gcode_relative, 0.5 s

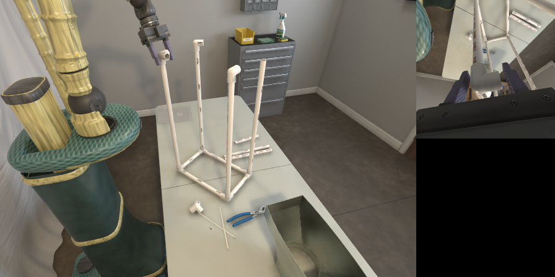R 341 159 637, 25 -30 -92, 77 63 0, 61. Camera 320 -741 919, 16 77 -61, 97 -22 -3

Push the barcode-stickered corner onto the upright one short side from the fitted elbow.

G91 G1 X-0.2 Y0.6 Z18.1 A0.0 B0.0 C0.3 S66.2
